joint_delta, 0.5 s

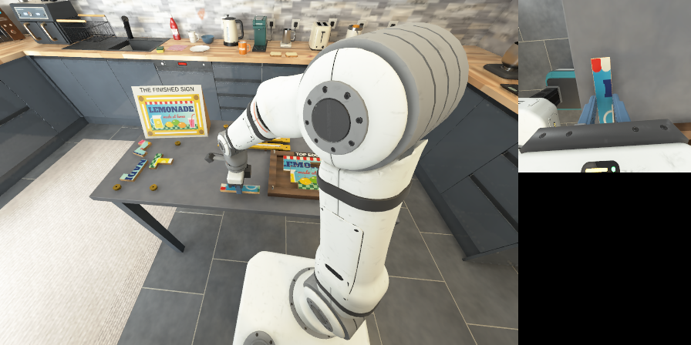R joints -44 14 122 0 44 -51, 358 291 55, 0 0 -100, 100 8 0, 28. Torso joints 448. Base. Head 9 50. Camera -1 162 594, 63 10 -77, 15 -99 0

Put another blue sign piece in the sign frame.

R630487453496563812472
